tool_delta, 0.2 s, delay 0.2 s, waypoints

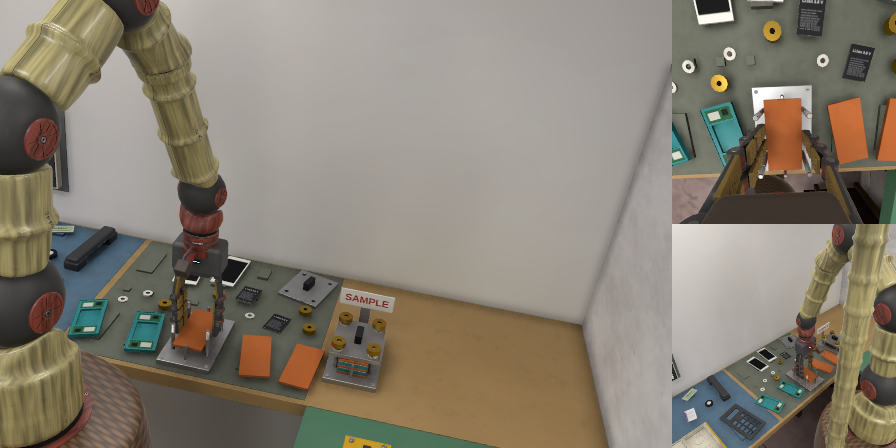R -165 831 1119, 1 100 -1, 98 -1 -18, 56. Base. Camera 883, 6 47 88, 99 -12 0

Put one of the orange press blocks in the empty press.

R500500518500500501496 B500500500
